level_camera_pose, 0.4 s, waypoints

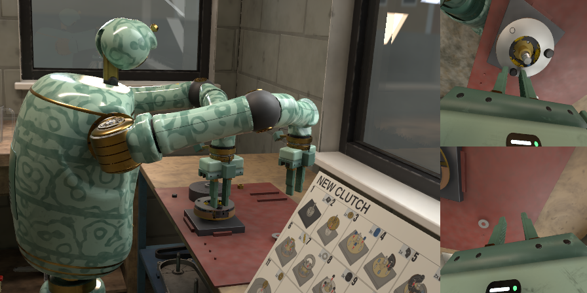R 228 461 1415, -1 100 0, 67 0 74, 32. L 23 485 1348, 0 100 0, 84 0 55, 24. Base. Camera 571, 1 24 97, 100 -5 0
R557615604499600500567500574032 L506621587500600500584500555024 B500500500

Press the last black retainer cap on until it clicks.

L506609598500600501578499563044
